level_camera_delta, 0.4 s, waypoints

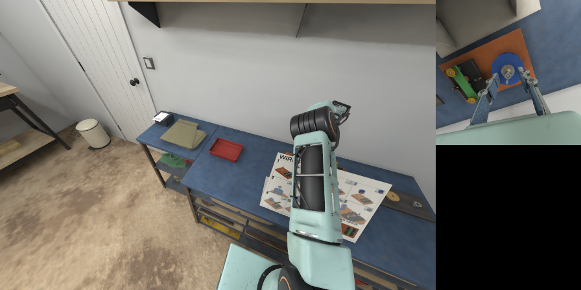R 500 612 531, 0 100 0, -86 0 51, 50. Base. Camera 1544, 0 71 70, 100 0 0

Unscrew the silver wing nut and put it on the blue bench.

R500500500500499500459 B500500500
